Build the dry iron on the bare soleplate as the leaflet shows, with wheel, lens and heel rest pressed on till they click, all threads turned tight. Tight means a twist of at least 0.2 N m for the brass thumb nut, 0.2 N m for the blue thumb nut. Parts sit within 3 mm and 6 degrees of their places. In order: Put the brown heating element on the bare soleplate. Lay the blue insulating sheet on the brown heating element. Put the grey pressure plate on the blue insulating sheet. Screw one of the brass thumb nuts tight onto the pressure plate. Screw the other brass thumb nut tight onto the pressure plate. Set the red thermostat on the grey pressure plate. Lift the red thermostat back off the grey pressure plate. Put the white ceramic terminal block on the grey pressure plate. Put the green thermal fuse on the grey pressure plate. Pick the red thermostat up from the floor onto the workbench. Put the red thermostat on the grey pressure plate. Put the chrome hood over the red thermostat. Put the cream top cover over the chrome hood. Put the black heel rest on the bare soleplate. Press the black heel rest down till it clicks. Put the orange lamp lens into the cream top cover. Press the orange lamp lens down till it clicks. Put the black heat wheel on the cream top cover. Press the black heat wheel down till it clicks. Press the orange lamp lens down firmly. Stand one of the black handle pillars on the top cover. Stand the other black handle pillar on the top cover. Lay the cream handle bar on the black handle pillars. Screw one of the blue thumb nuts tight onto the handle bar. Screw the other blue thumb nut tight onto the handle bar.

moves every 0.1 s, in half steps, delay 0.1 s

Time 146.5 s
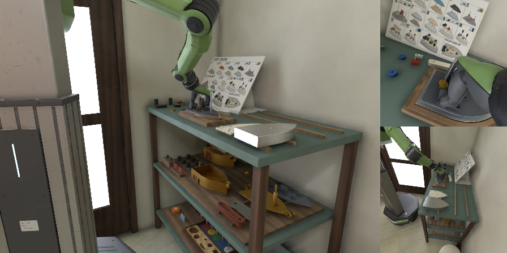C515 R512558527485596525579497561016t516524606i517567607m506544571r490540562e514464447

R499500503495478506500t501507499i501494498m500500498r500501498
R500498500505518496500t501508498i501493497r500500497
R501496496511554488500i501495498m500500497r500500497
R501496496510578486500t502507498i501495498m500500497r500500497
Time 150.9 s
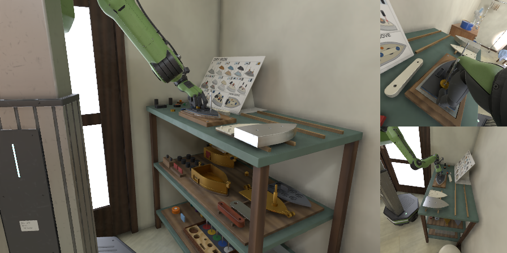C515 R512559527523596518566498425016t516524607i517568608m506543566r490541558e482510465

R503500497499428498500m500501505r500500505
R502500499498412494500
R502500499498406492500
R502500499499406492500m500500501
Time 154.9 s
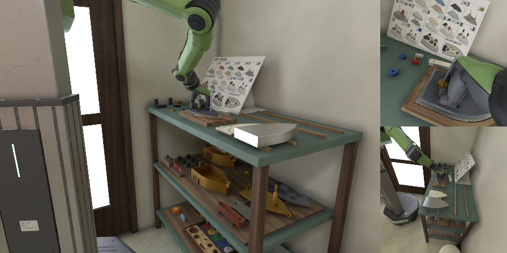C515 R512558527497595531594492533010t516528606i518562607m506543571r490540563e504485440

R499500504500594506500m500500497
R501500504501594508500t502504498i501496498m500500497r500501497
R503500503501596508500t503504498i501495498m500500497r500501497
R502500506502592506500t502504498i501496498r500500498
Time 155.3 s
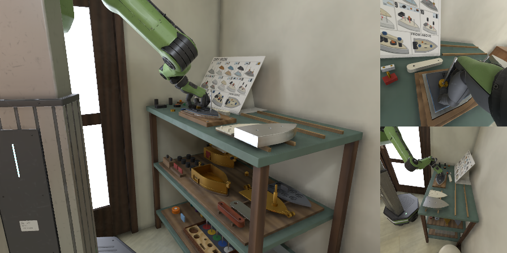C515 R511559527514595527594496465009t516529607i518563607m506543568r490541559e488505452

R504500505501576502500t501501499i500499499m500500501r500499501
R504500505500552500500t500499500i500501500m500500502r500499502
R505500503500512500500t500497500i500502500
R506502500500472500500t500496500i500503500
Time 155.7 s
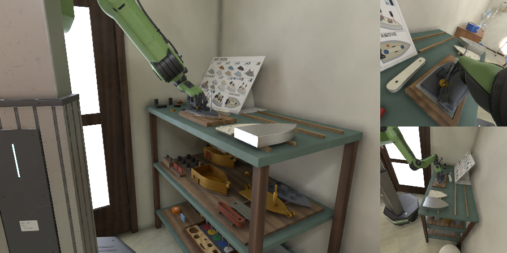C515 R511559527523596518568498426010t515528607i518564607m506543568r490540560e483510463

R507500496499436498500
R503500497499416496500
R502500499498408494500t499499500
R503500501499406492500
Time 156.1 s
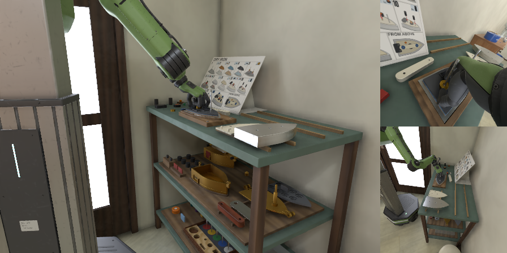C515 R512559527515596525591496459015t516525607i518567607m506543568r490540560e489505452

R503500501500404494500
R503500501501404497500
R502500499499406504500
R501502502493410513500t502500500i500498501m500500506r500500506
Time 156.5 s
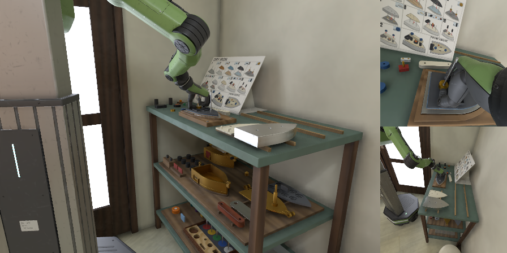C515 R512558527497595530593492535016t515524607i518567607m506543568r490540560e509476442

R499502504490426514500t502502499i499499500
R499500503489448512500t502505498i500497499m500500503r500500503
R500500500497486503500t501508498i501494498m500500497r500500497
R501498497507526496500t501508498i501493498r500500497
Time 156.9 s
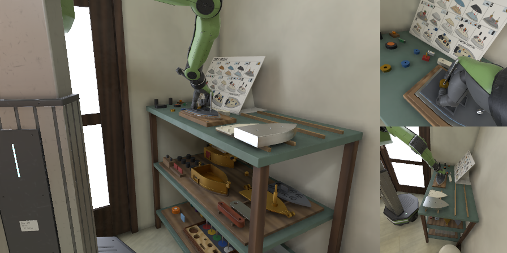C515 R511559528477596518567502574012t517527605i518565607m507543573r490540565e515459451

R501498496511560488500m500500497r500500497
R501498497510580486500t501507498i501494498m500500497r500500497
R500500500505590490500t500508497i501494497m500500497
R499500503499594498500t500509497i501493497m500500497r500501497
